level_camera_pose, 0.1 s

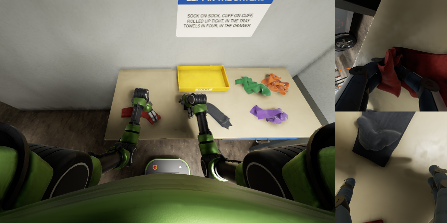R 131 796 427, 0 100 0, 51 0 -86, 126, tips 0 -75 145, 12 74 147, -12 74 147. L -96 818 350, 42 76 -50, -48 65 58, 1, tips 0 11 145, 12 -8 148, -12 -6 149. Base. Head 0 63. Camera 1674, 0 89 45, 100 0 0
R533699357500600500551500414126t500500500i500500500m500500500 L476704337542576450452565558001t500500500i500500500m500500500 B500500500 E500500

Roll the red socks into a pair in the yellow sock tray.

L475705339551562440461579548000t500475486i500522488m500523487
